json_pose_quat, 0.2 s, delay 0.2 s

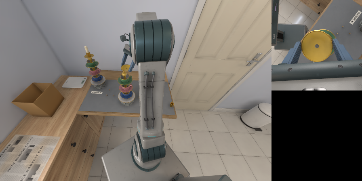R 474 -113 1196, -6 50 -87, 99 13 0, 70. Base. Head -31 48. Camera -8 109 1554, 58 -35 -74, -52 -86 0
{"arm": {"position": [0.474, -0.113, 1.196], "rotation": [0.193, -0.636, -0.728, -0.172], "gripper": 0.070}, "base": [0.000, 0.000, 0.000], "head": [-0.541, 0.831]}

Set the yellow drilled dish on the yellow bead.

{"arm": {"position": [0.492, -0.101, 1.184], "rotation": [0.199, -0.612, -0.748, -0.165], "gripper": 0.060}, "head": [-0.539, 0.831]}
